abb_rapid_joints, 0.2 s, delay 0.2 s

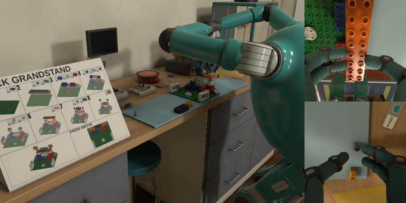R joints 129 72 -101 103 106 -75 53, 521 -216 71, 0 0 -100, 100 1 0, 20, tips 0 -19 146, 12 18 147, -12 18 147. L joints 117 39 -71 104 -85 93 0, 436 -22 92, 1 -1 -100, -1 -100 1, 25, tips 0 23 130, 12 -20 130, -12 -19 130. Torso joints 375. Base. Camera -319 1129 494, 65 -67 -37, -72 -70 0
T_ROB_R: MoveAbsJ [128.6,71.8,-101.5,102.6,106.0,-74.8,53.0], vmax, fine, tool0;
T_ROB_R: g_MoveTo 20.2;
T_ROB_R: Set_thumb [0.0,-19.1,145.5];
T_ROB_R: Set_index [11.5,18.2,146.9];
T_ROB_R: Set_middle [-11.5,18.0,146.5];
T_ROB_L: MoveAbsJ [117.5,38.8,-71.0,103.6,-84.9,92.7,0.4], vmax, fine, tool0;
T_ROB_L: g_MoveTo 25.1;
T_ROB_L: Set_thumb [0.0,22.7,129.6];
T_ROB_L: Set_index [11.5,-19.5,130.3];
T_ROB_L: Set_middle [-11.5,-19.4,130.3];
Set_torso [375.0];
Set_base [0.0,0.0,0.0];

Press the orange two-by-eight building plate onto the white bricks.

T_ROB_R: g_MoveTo 20.4;
T_ROB_R: Set_thumb [0.0,-18.7,145.6];
T_ROB_R: Set_index [11.5,18.5,147.0];
T_ROB_R: Set_middle [-11.5,18.1,147.0];
T_ROB_L: MoveAbsJ [117.0,37.6,-71.9,102.8,-85.9,92.4,0.6], vmax, fine, tool0;
T_ROB_L: g_MoveTo 10.4;
T_ROB_L: Set_thumb [0.0,9.7,122.3];
T_ROB_L: Set_index [11.5,-8.7,125.3];
T_ROB_L: Set_middle [-11.5,-8.6,125.3];
Set_base [-0.1,0.1,0.0];
